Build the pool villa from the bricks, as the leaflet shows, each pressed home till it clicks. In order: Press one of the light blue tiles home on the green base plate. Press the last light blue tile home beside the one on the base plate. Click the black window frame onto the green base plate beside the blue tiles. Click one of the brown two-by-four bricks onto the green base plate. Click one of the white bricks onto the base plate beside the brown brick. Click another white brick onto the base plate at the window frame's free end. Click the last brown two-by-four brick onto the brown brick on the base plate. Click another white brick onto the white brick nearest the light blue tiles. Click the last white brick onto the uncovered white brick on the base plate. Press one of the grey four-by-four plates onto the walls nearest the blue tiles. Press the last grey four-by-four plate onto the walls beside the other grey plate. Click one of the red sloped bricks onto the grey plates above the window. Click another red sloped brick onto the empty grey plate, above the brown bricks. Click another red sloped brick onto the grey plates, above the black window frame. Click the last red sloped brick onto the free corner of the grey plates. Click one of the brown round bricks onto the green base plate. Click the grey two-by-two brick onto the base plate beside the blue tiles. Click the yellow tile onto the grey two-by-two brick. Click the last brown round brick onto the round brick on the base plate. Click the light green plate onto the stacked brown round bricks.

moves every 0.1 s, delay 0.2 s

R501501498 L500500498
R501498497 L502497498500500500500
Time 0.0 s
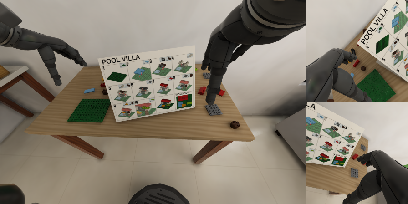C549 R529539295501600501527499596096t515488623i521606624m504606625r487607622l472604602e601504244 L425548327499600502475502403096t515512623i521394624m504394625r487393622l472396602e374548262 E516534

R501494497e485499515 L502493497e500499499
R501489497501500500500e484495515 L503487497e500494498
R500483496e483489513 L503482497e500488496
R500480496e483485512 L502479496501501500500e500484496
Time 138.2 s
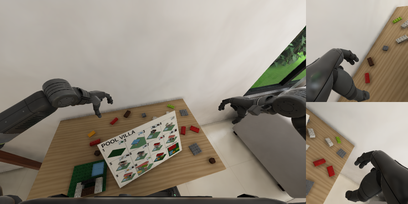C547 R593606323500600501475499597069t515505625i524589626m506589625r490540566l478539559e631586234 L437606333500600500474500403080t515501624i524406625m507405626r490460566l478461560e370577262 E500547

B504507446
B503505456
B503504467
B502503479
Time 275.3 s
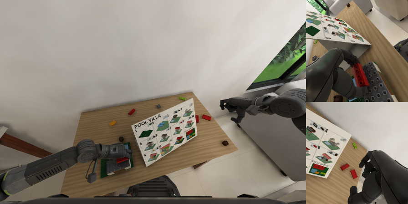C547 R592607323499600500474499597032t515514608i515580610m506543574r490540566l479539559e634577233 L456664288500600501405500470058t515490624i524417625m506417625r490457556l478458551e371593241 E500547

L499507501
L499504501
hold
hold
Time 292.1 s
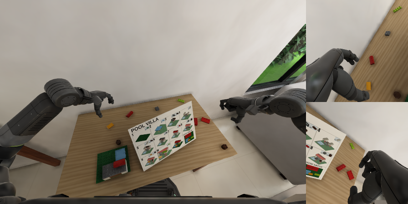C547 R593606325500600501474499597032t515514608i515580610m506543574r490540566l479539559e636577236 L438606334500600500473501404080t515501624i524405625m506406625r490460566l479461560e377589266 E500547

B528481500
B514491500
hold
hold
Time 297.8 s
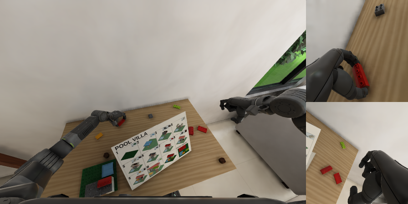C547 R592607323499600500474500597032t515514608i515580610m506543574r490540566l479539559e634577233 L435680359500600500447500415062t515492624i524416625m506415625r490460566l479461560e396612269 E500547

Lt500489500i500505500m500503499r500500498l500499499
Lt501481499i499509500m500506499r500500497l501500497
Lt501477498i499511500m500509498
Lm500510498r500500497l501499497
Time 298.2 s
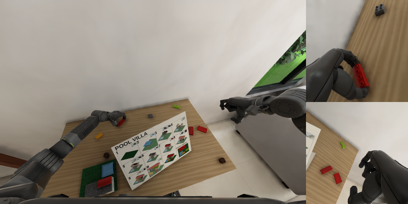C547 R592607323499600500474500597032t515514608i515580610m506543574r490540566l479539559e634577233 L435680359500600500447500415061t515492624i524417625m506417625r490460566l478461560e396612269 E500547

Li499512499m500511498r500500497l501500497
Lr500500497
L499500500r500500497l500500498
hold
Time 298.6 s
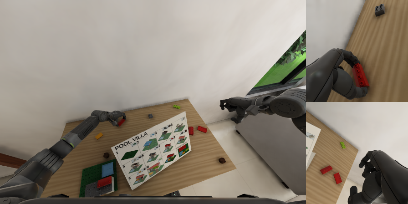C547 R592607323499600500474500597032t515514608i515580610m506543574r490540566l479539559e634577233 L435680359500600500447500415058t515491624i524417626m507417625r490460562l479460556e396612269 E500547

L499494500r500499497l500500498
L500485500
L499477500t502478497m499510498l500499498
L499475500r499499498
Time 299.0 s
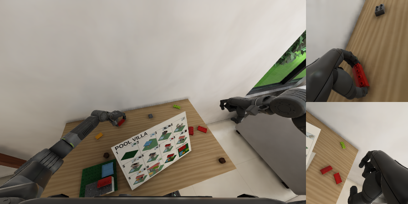C547 R592607323499600500474500597032t515514608i515580610m506543574r490540566l479539559e634577233 L435679359500600500447500415058t515491624i524418625m507417625r491460559l479460554e396612269 E500547

L499475500
L500475500
L499480500r500498499l500499499
L499489500
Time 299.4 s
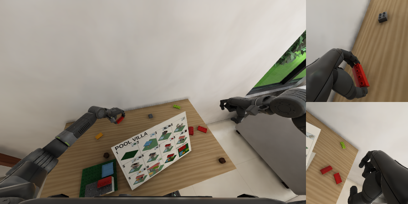C547 R592607323499600500474500597032t515514608i515580610m506543574r490540566l479539559e634577233 L435670359500600500447500415058t515491624i523418625m506417625r490459557l479459552e393609268 E500547

hold
hold
hold
B500499505
B499498513
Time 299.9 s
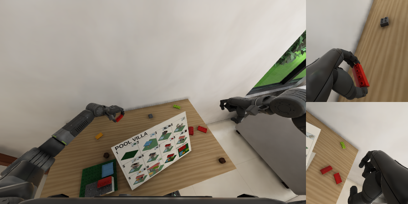C547 R592607323499600500474500597032t515514608i515580610m506543574r490540566l479539559e634577233 L434664359500600500447500415058t515491624i523418625m506417625r490457556l478458551e391607268 E500547

B497496523
B496495532
B495494541
B494492550
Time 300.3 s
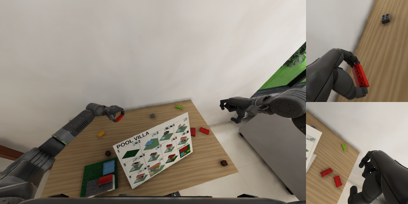C548 R592607323499600500474500597032t515514608i515580610m506543574r490540566l479539559e634577231 L435665359500600500447500415058t515491624i523418625m506417625r490457556l478458551e392607270 E500547

B493491558
B493490564
B492489569
Lt500478498 B492487574
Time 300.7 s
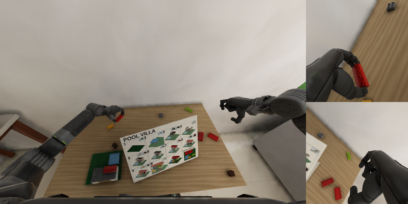C547 R592607323499600500474500597032t515514608i515580610m506543574r490540566l479539559e634577230 L435665359500600500447500415058t515491624i523418625m506417625r490457556l478458551e392607271 E500547

B491487579
B491487581
B491487583
B491486583
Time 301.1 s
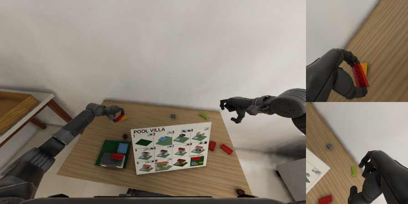C547 R592607323499600500474500597032t515514608i515580610m506543574r490540566l479539559e633577229 L434665359500600500447500415058t514491624i523418625m506417625r490457556l478458551e392607272 E500547

B491487582
B491487580
B492487577
B492488573
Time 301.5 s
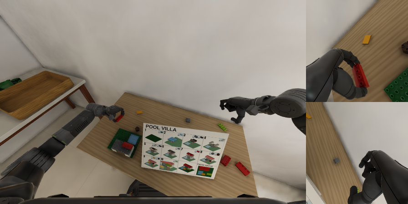C547 R592607323499600500474500597032t515514608i515580610m506543574r490540566l479539559e633577229 L434664359500600500447500415058t514491624i523418625m506417625r490457556l478458551e392607272 E500547

B493489567
B493490562
Lt502478498m500510499 B494491556
B495493548
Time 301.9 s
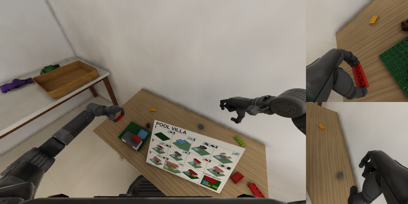C547 R592607323499600500474500597032t515514608i515580610m506543574r490540566l479539559e633577230 L435664359500600500447500415058t514491624i523418625m506417625r490457556l478458551e391607271 E500547

B496494538
B496495530
B497497520
B498498512
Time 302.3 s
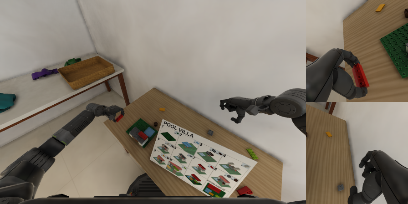C547 R592607323499600500474500597032t515514608i515580610m506543574r490540566l479539559e634577232 L434664359500600500447500415058t514491625i523418625m506417626r490457556l478458551e391607270 E500547

hold
hold
hold
L502492498500497500500
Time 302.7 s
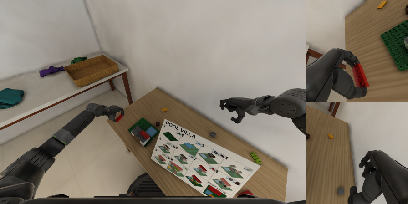C547 R592607323499600500474500597032t515514608i515580610m506543574r490540566l479539559e634577233 L434664359500600500447500415058t514491625i523418625m506417626r490457556l478458551e391607268 E500547

L505485496500494500500
L510485492500489500500
L514490489500484500500
L516494487500481500500t503478497
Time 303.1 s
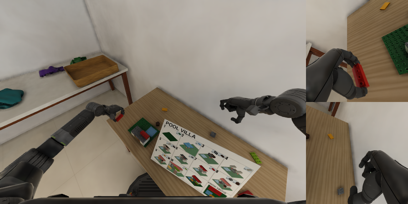C547 R592607323499600500474500597032t515514608i515580610m506543574r490540566l479539559e634577233 L436661358500600500452500412058t514491625i523418625m506417626r490457556l478458551e391607268 E500547

L515495488500481500500
L516497487500481500500
L516498487500481500500
L516498488500482500500
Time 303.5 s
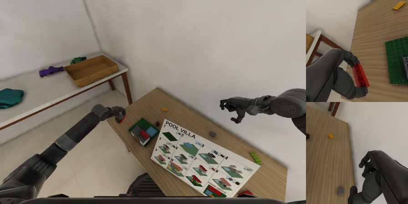C547 R592607323499600500474500597032t515514608i515580610m506543574r490540566l479539559e634577233 L443658353500600500476500403058t515491625i523418625m506417626r490457556l478458551e393611264 E500547

L515497488499482500500
L516498488499481500500
L516498488500481500500
L515498488500482500500
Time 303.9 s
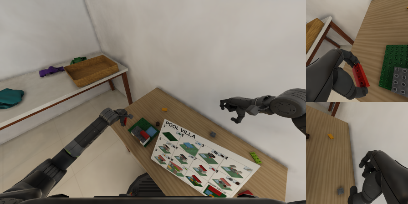C547 R592607323499600500474500597032t515514608i515580610m506543574r490540566l479539559e634577233 L449657348500600500504500400058t516491624i523418625m506417626r490457556l478458551e400618262 E500547

L515497488500482500500
L516497488500481501500t500478497
L516498487500481501500
L515498487499482500500e526509502
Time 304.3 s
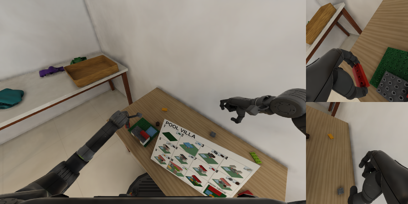C547 R592607323499600500474499597032t515514608i515580610m506543574r490540566l479539559e634577233 L456657343501600500530500405058t516491624i523418625m506417626r490457556l478458551e410625261 E500547

L515498487499482500500e526507503
L515499489500481500500
L515500489500482500500
L513501489500484500500
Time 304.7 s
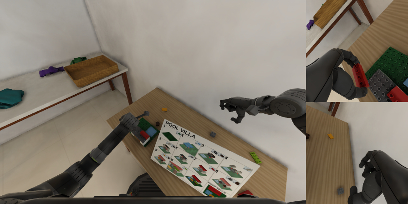C547 R592607323499600500474500597032t515514608i515580610m506543574r490540566l479539559e634577233 L463656337500600500555500417058t514491624i523418625m506417626r490457556l478458551e421629261 E500547

L511503491499486500500
L507506493499490500500
L503507496500495500500
L501505498500498500500
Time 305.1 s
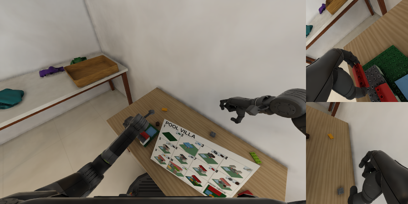C547 R592607323499600500474499597032t515514608i515580610m506543574r490540566l479539559e634577233 L468657333500600500572500431058t514491624i523418625m506417626r490457556l478458551e432631261 E500547

hold
hold
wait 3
L498500501
hold
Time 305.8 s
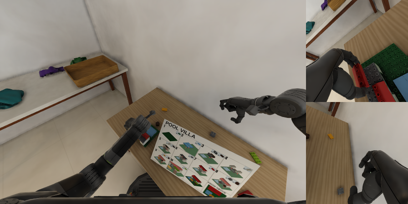C547 R592607323499600500474499597032t515514608i515580610m506543574r490540566l479539559e634577233 L469659332500600500574500433058t514491624i523418625m506417626r490457556l478458551e435632260 E500547

hold
L499500500
hold
L499501500
L499505500500499500500
L498509500
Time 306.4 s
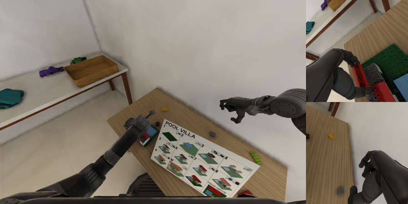C547 R592607323499600500474499597032t515514608i515580610m506543574r490540566l479539559e634577233 L469659332500600500574500433058t514491624i523418625m506417626r490457556l478458551e434632260 E500547

L498512500
L498513500
L499511500
L500508500
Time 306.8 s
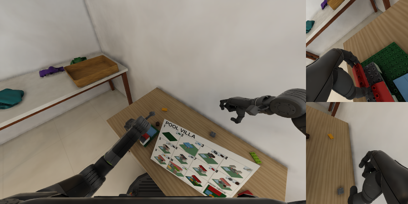C547 R592607323499600500474499597032t515514608i515580610m506543574r490540566l479539559e634577233 L468662332500600500575500434058t514491624i523418625m506417626r490457556l478458551e435632259 E500547

L500506501
L499504501
L499502500
hold
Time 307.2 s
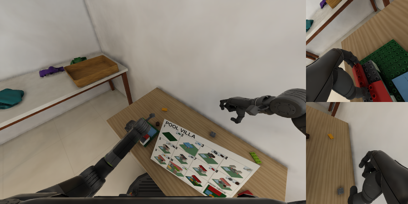C547 R592607323499600500474499597032t515514608i515580610m506543574r490540566l479539559e634577233 L468666333500600500575500434058t514491624i523418625m506417626r490457556l478458551e435633258 E500547

Lt503478498
hold
Lt502483499i500508499m500507499
L499501500t500494500i500503500m500503500
L499500500t500501500i500499500m500499500
Lt500501500i500499500m500499500
L499498500t500502500i500498500m500498500
L499496500t500502500i500498500m500498500
L499493500t500504500i500496500m500496500
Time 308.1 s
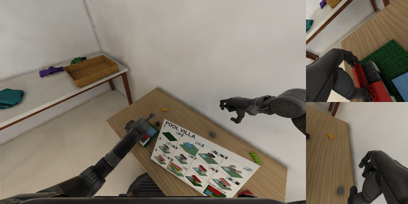C547 R592607323499600500474499597032t515514608i515580610m506543574r490540566l479539559e634577233 L468666333500600500575500434062t514493624i524416625m506416626r490457556l478458551e435633258 E500547

L499487500500498500500t500502500m500496500r500501501l500500501e499498506
L499482499500496500500r500502504l500501504
L499486499500492500500t501499500m500499500l501503504
L499493497500487500500r500502506l501502505
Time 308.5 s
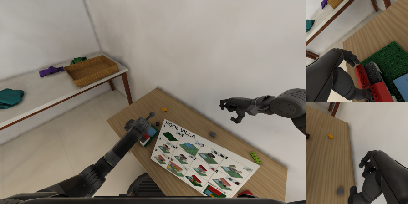C547 R592607323499600500474499597032t515514608i515580610m506543574r490540566l479539559e634577233 L468662332500600500576500435069t514496624i524412625m506412626r490457556l478459551e435632259 E500547

L498498496500483500500r500500504l500500503
L498499497500484500500r500500502l500500503
L498500498500490500500r500500502l500500503
Lr500500502
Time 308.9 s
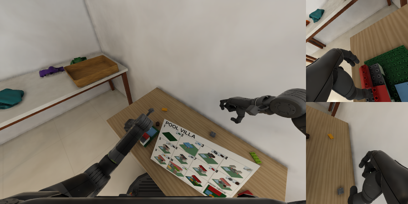C547 R592607323499600500474499597032t515514608i515580610m506543574r490540566l479539559e634577233 L468660331500600500587500451068t515495624i524412625m506411626r490459562l478461557e439632261 E500547

hold
Lr500500502
Lt500497500i500503500m500503499
Lt500491500i500508500m500508499
L499500501500501500500t500488500i500512500m500512500
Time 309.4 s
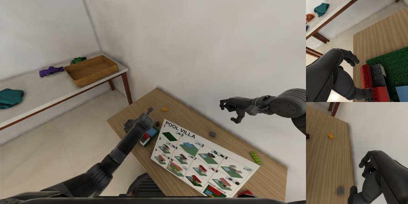C547 R592607323499600500474499597032t515514608i515580610m506543574r490540566l479539559e634577233 L468660331500600500590500456068t515495624i524412625m506411626r490459565l478461559e442632261 E500547

Lt500488500i500512500m500512500
Lt500490500i500512500m500512500
L499500500t500490500i500512500m500512500
Lt500491500i500511500m500512500
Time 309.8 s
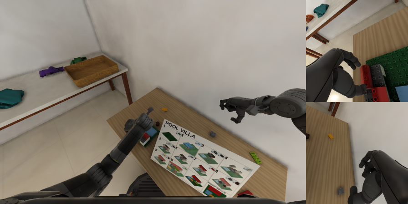C547 R592607323499600500474499597032t515514608i515580610m506543574r490540566l479539559e634577233 L468660331500600500590500455043t515483624i524425625m506424625r490459566l478461559e441632261 E500547

L499501500t500490500i500506500m500505500
Lt500497500i500504500m500504500
Lt500496500i500501500
Lt500496499i500503499m500504499
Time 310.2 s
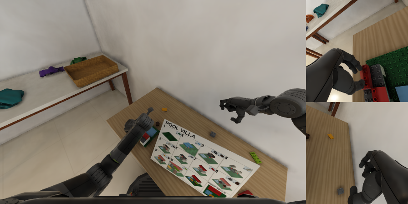C547 R592607323499600500474499597032t515514608i515580610m506543574r490540566l479539559e634577233 L468660331500600500590500455020t515472625i524437626m506436625r490459566l478461559e441632261 E500547

L499500500t500498500i500500499m500501500
Lt500499500i500499500
L499501500
Li500500501
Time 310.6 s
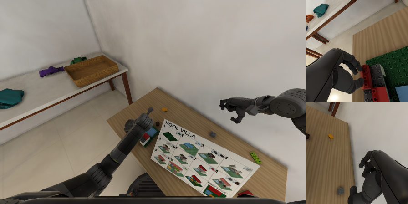C547 R592607323499600500474499597032t515514608i515580610m506543574r490540566l479539559e634577233 L468660331500600500590500455015t515469624i524439625m506439625r490459566l478461559e441632261 E500547

hold
L500500500
hold
L499501500
L499503500
L499505500
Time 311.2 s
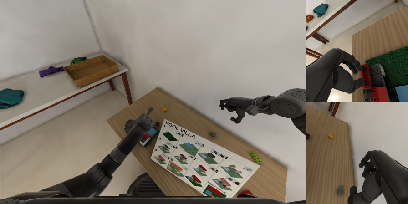C547 R592607323499600500474499597032t515514608i515580610m506543574r490540566l479539559e634577233 L468661331500600500590500455016t515469624i524438626m506438625r490459566l478461559e442632260 E500547

L500506500
L500508500
L500511499499500499500i500499500
L500514499498500499500i500498500
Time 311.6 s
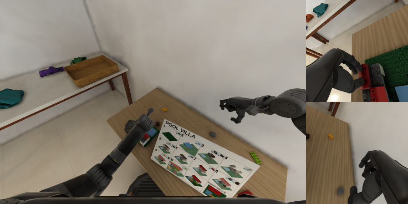C547 R592607323499600500474499597032t515514608i515580610m506543574r490540566l479539559e634577233 L468662331500600501590500456014t515468624i524439625m506438625r490459566l478461559e442632260 E500547

L500516498t499502500
L500519498497500499500
L500520498
L500520498497501499500t501502501i501497501
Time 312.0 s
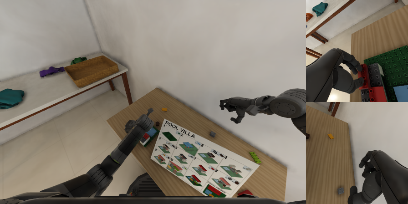C547 R591607324499600501474499597032t515514608i515580610m506543574r490540566l479539559e633577234 L468663332501600501590500456014t515467624i523438625m506438625r490459566l478461559e442633261 E500547

L501520498497501498500t501497500i501500500m500502499r500500499
L500519498496501498500t502493499i500502500m500504498r500500497l501500497
L500513498497501500500t502489497i500504499m500506497
L499504499498501503500t502496499i500501500m500502499r500500497
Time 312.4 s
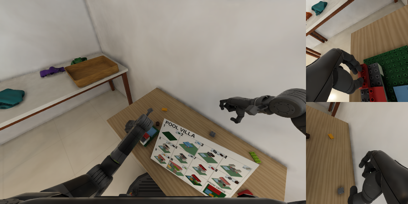C547 R592607324499600501474499597032t515514608i515580610m506543574r490540566l479539559e634577235 L468663333503600502590498456014t514467623i523438624m506438625r490459566l478461559e442633261 E500547

L499494499t502498500r500500497l500500498
L499483500499500502500i500500501m500499501l500499498
L499475500m500499501r500499498e514500499
L499475499t500506502i501498501m500496502r500500503l500500502e524502493
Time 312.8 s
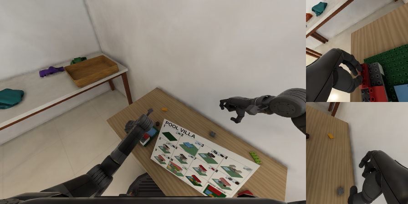C547 R592607324499600500474500597032t515514608i515580610m506543574r490540566l479539559e634577233 L468663331501600500590499455006t515462622i523439624m506442623r490459562l479461556e442633260 E500547

L499484498500500500500e519502493
Lr500500502
Lr500500502l500500502
Lm500499500r500500502
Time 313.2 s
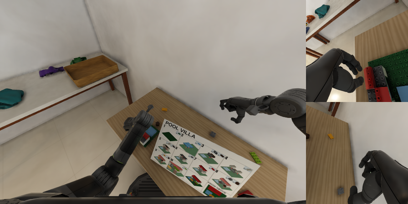C547 R592607323499600500474499597032t515514608i515580610m506543574r490540566l479539559e633577233 L468654331500600500590500456013t515467624i524438625m506439625r490460563l479460557e448633258 E500547

Ll500500502
Lr500500502
Rt501500501i500501501
Rt501496507i499506508
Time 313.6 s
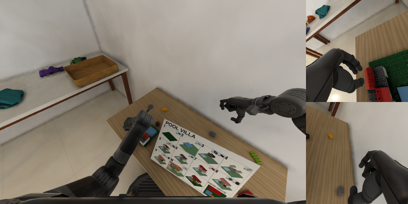C547 R592607323499600500474499597032t515514608i515580610m506543574r490540566l479539559e634577233 L468654331500600500590500456016t515469625i524438625m506438625r490460565l478461559e449633258 E500547

Rt503488513i499516514
Rt500479514i500520513
Rt498480508i501516506
Rt498487502i501508501
Rt499494499i501503499
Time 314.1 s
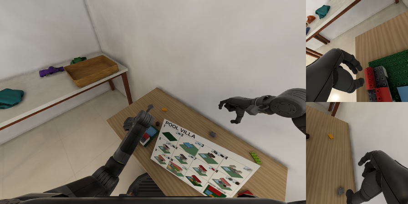C547 R592607323499600500474499597053t518502622i514597624m506543574r490540566l479539559e634577233 L468654331500600500590500456016t515469625i524438625m506438625r490460566l478461559e449633258 E500547

Rt500497499i500502499
hold
hold
hold
